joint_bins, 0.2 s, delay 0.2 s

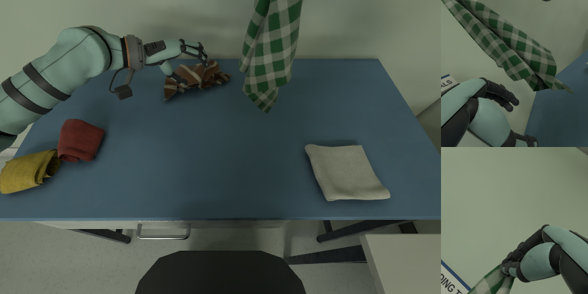R joints 97 56 -30 117 53 -89 84, 546 -95 1361, 87 24 -42, 41 10 91, 0, tips 14 36 104, 18 42 105, 4 32 102. L joints 59 55 -38 102 112 -43 -18, 556 62 987, 22 -53 -82, -31 76 -57, 50, tips 13 -8 104, 18 -71 105, 3 -71 105. Torso joints 194. Base. Head 0 48. Camera 167 0 1297, 52 0 -86, 0 -100 0

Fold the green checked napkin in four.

125 130 131 128 130 137 123 0 128 128 128 128 128 128 128 128 128 128 128 128 128 128 128 128 159 128 128 128 128 128 128 128 128 128 128 128 128 128 128 128
